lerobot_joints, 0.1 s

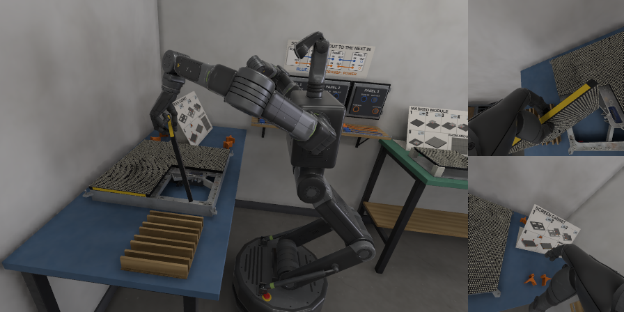R joints 133 71 -97 135 -97 103 -93, 364 -304 327, -1 0 -100, 87 -50 -1, 94, tips 14 -7 124, 24 101 126, 6 102 126, -10 40 66, -22 39 59. L joints 131 38 -114 84 104 -86 63, 524 220 337, -34 -14 -93, -87 -34 36, 10, tips 16 -34 124, 23 -59 125, 7 -58 125, -10 -43 56, -22 -42 51. Torso joints 256. Base. Camera 229 1005 651, 8 -89 -44, -99 -12 7
{"right_j1.pos": 133.0, "right_j2.pos": 70.9, "right_j3.pos": -96.8, "right_j4.pos": 134.5, "right_j5.pos": -97.3, "right_j6.pos": 103.4, "right_j7.pos": -92.5, "right_grip.pos": 98, "right_thumb_x.pos": 14.5, "right_thumb_y.pos": -7.4, "right_thumb_z.pos": 124.4, "right_index_x.pos": 24.1, "right_index_y.pos": 101.3, "right_index_z.pos": 125.7, "right_middle_x.pos": 6.0, "right_middle_y.pos": 101.5, "right_middle_z.pos": 125.7, "right_ring_x.pos": -9.9, "right_ring_y.pos": 40.3, "right_ring_z.pos": 66.0, "right_little_x.pos": -21.7, "right_little_y.pos": 39.3, "right_little_z.pos": 59.2, "left_j1.pos": 130.8, "left_j2.pos": 37.8, "left_j3.pos": -113.7, "left_j4.pos": 83.8, "left_j5.pos": 104.1, "left_j6.pos": -86.2, "left_j7.pos": 62.6, "left_grip.pos": 10, "left_thumb_x.pos": 15.8, "left_thumb_y.pos": -33.7, "left_thumb_z.pos": 124.3, "left_index_x.pos": 22.8, "left_index_y.pos": -59.0, "left_index_z.pos": 125.4, "left_middle_x.pos": 6.8, "left_middle_y.pos": -58.3, "left_middle_z.pos": 125.1, "left_ring_x.pos": -10.0, "left_ring_y.pos": -43.3, "left_ring_z.pos": 55.7, "left_little_x.pos": -21.8, "left_little_y.pos": -41.6, "left_little_z.pos": 51.3, "t1.pos": 255.9, "forward.pos": 0.0, "left.pos": 0.0, "turn_left.pos": 0.0}

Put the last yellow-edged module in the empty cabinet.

{"right_j1.pos": 133.0, "right_j2.pos": 70.9, "right_j3.pos": -96.7, "right_j4.pos": 134.6, "right_j5.pos": -97.2, "right_j6.pos": 103.5, "right_j7.pos": -92.5, "right_grip.pos": 98, "right_thumb_x.pos": 14.5, "right_thumb_y.pos": -7.5, "right_thumb_z.pos": 124.4, "right_index_x.pos": 24.0, "right_index_y.pos": 101.3, "right_index_z.pos": 125.7, "right_middle_x.pos": 5.9, "right_middle_y.pos": 101.7, "right_middle_z.pos": 125.7, "right_ring_x.pos": -9.9, "right_ring_y.pos": 40.3, "right_ring_z.pos": 66.1, "right_little_x.pos": -21.3, "right_little_y.pos": 39.6, "right_little_z.pos": 59.1, "left_j1.pos": 130.4, "left_j2.pos": 35.3, "left_j3.pos": -114.3, "left_j4.pos": 81.3, "left_j5.pos": 106.9, "left_j6.pos": -89.0, "left_j7.pos": 71.0, "left_grip.pos": 0, "left_thumb_x.pos": 18.4, "left_thumb_y.pos": -63.4, "left_thumb_z.pos": 110.9, "left_index_x.pos": 21.0, "left_index_y.pos": -44.1, "left_index_z.pos": 119.4, "left_middle_x.pos": 5.5, "left_middle_y.pos": -44.1, "left_middle_z.pos": 118.1, "left_ring_x.pos": -10.4, "left_ring_y.pos": -42.8, "left_ring_z.pos": 55.8, "left_little_x.pos": -21.1, "left_little_y.pos": -40.7, "left_little_z.pos": 52.1, "t1.pos": 255.3, "forward.pos": 0.0, "left.pos": 0.1, "turn_left.pos": 0.0}
